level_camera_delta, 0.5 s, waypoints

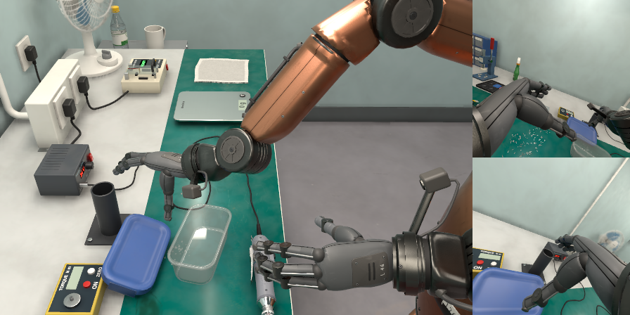R -166 526 597, -50 86 -9, -75 -38 55, 81, tips 13 -23 96, 18 101 97, 3 102 98, -11 102 95. L 68 393 373, -60 33 73, 80 12 59, 81, tips 13 10 103, 18 -89 104, 3 -89 105, -11 -90 102. Camera 681, 0 60 80, 100 0 0

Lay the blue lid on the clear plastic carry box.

R469542480518473485500t500500500m500500500r500500500 L500500500
